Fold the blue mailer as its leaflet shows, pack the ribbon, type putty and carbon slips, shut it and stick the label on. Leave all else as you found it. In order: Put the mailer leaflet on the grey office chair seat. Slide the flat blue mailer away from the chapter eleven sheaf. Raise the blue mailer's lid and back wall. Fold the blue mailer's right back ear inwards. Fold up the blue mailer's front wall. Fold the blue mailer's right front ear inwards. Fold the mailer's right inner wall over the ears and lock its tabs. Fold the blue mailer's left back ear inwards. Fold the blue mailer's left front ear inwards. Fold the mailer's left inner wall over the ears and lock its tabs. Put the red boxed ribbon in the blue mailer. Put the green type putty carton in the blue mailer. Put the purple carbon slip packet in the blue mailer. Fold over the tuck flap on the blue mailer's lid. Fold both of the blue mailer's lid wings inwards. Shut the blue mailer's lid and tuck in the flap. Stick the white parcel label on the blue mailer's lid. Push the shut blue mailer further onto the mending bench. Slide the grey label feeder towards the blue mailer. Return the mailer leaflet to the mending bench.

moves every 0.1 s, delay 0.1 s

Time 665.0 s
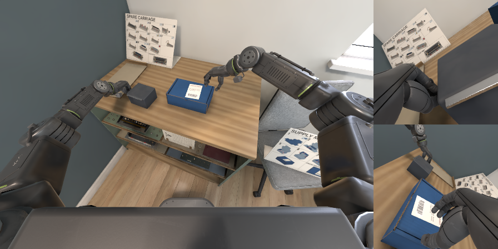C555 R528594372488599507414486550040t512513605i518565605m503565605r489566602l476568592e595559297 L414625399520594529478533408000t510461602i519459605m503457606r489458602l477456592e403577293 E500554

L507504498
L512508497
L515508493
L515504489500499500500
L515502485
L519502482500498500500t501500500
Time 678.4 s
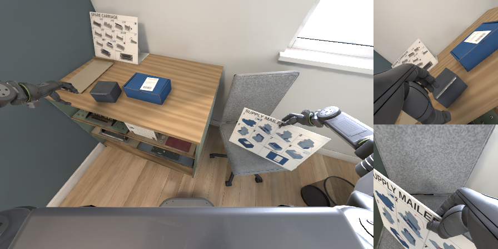C555 R630641350448585494532526591000t513534604i515545605m504543604r489539602l477541592e617571268 L372593353508595530476531408044t512489605i517433605m503432605r489432602l477430592e369552246 E500554

hold
hold
hold
R499497498
hold
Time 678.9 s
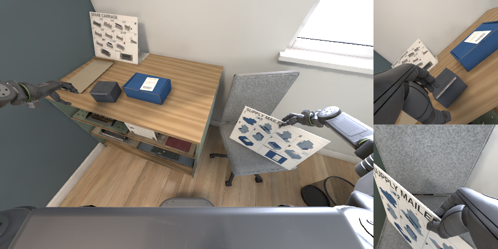C555 R630641350448585494532526591000t513534604i515545605m504543604r490539602l477541592e617571268 L372593353508595530476531408044t512489605i517433605m503432605r489432602l477430592e369552246 E500554

hold
hold
R500479497e507485494
R498459495
R497443492
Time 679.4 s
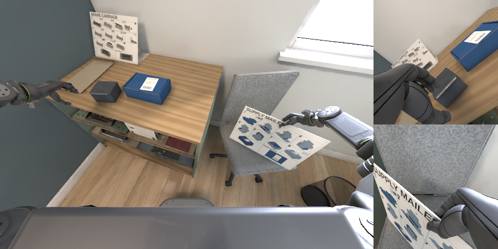C555 R630638349448585494532525591000t513534604i515545605m504543604r490539602l477541592e620567265 L372594353508595530476531408044t512489605i517433605m503432605r489432602l477430592e369552246 E500554

R495439490499499501500t500523488i502484492m500496498r501497498
R495439490500498501500
R493439490501497500500
R492440490502497500500i501485493
R490440489503497500500
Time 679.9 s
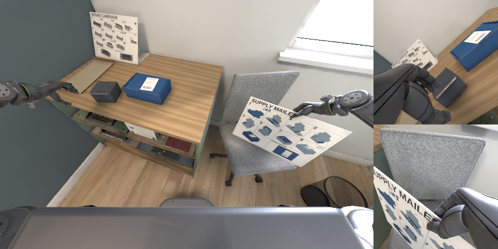C555 R628613346449586494530525592000t513534604i516545605m504543604r490539602l477541592e625556255 L372594353508595530476531408044t512489605i517433605m503432605r489432602l477430592e369552246 E500554

R488440488503497500500
R485441488503496500500t500523489i502483492
R482442488503496500500
R480443488503496500500
R476444488503497500500i500486494
